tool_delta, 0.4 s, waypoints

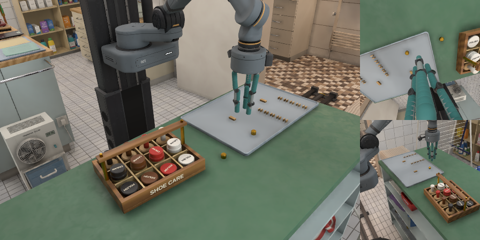R 185 471 816, -1 100 0, -41 0 -91, 28. Base. Camera 602, -3 53 85, 100 5 0

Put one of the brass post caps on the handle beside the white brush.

R534464562500501500500 B500500500
